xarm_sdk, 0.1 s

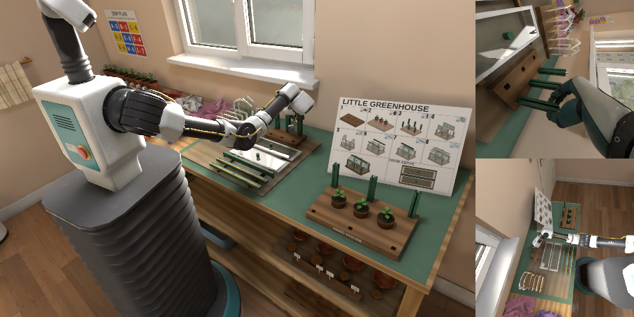R 719 -317 893, 70 -15 -70, 21 98 0, 13, tips 15 31 124, 24 59 125, 7 60 125, -10 43 56, -22 42 51. Base. Camera -419 -772 1555, 66 48 -58, 51 -85 -13
arm.set_servo_cartesian([718.6, -317.4, 893.1, -179.8, 46.0, 167.9])
arm.set_gripper_position(118)
arm.move_thumb(15.2, 31.2, 124.4)
arm.move_index(24.1, 59.5, 125.4)
arm.move_middle(6.7, 59.5, 125.4)
arm.move_ring(-9.7, 43.2, 55.6)
arm.move_little(-22.0, 41.8, 50.6)
base.move(0.0, 0.0, 0.0)

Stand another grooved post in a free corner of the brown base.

arm.set_servo_cartesian([707.7, -324.9, 915.9, -179.8, 45.9, 165.4])
arm.set_gripper_position(1)
arm.move_thumb(15.9, 42.9, 121.0)
arm.move_index(23.1, 54.3, 123.8)
arm.move_middle(6.3, 53.8, 123.0)
arm.move_ring(-9.8, 43.4, 55.4)
arm.move_little(-21.6, 41.9, 50.6)
